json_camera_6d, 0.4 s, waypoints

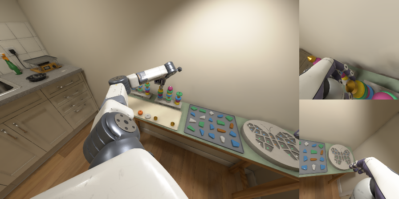R 365 55 225, 0 77 64, 89 -29 35, 96, tips 15 -12 123, 21 106 124, 4 106 125, -13 107 122, -28 104 102. L 93 -104 827, 0 77 64, 44 57 -69, 7, tips 3 -31 124, 26 -61 125, 6 -45 70, -10 -42 62, -22 -40 57. Base. Head 63 40. Camera 610, 0 -77 -64
{"right": {"position": [0.365, 0.055, 0.225], "rotation": [-0.458, -0.569, 0.683, 0.889, -0.293, 0.353], "gripper": 0.096, "thumb": [0.015, -0.012, 0.123], "index": [0.021, 0.106, 0.124], "middle": [0.004, 0.106, 0.125], "ring": [-0.013, 0.107, 0.122], "little": [-0.028, 0.104, 0.102]}, "left": {"position": [0.093, -0.104, 0.827], "rotation": [0.896, -0.287, 0.340, 0.445, 0.573, -0.688], "gripper": 0.007, "thumb": [0.003, -0.031, 0.124], "index": [0.026, -0.061, 0.125], "middle": [0.006, -0.045, 0.070], "ring": [-0.010, -0.042, 0.062], "little": [-0.022, -0.040, 0.057]}, "base": [0.000, 0.000, 0.000], "head": [1.094, 0.694]}

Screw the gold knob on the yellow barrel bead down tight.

{"right": {"position": [0.365, 0.055, 0.225], "rotation": [-0.459, -0.568, 0.683, 0.889, -0.293, 0.353], "gripper": 0.096, "thumb": [0.015, -0.012, 0.123], "index": [0.021, 0.106, 0.124], "middle": [0.004, 0.106, 0.125], "ring": [-0.013, 0.107, 0.122], "little": [-0.028, 0.104, 0.102]}, "left": {"position": [0.093, -0.104, 0.827], "rotation": [0.896, -0.287, 0.340, 0.444, 0.573, -0.689], "gripper": 0.007, "thumb": [-0.004, -0.030, 0.124], "index": [0.033, -0.062, 0.125], "middle": [0.006, -0.045, 0.069], "ring": [-0.010, -0.042, 0.062], "little": [-0.022, -0.040, 0.057]}, "base": [0.000, 0.000, 0.000], "head": [1.092, 0.693]}
